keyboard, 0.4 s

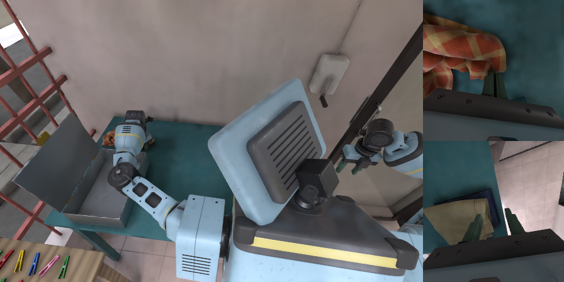R 538 666 463, 0 100 0, 99 0 -13, 49. L -335 832 714, -3 100 4, 76 5 -65, 2. Base. Camera 1569, 1 74 68, 100 -2 0

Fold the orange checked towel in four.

L> d3 r27 w5 i1 e2 l1 x2
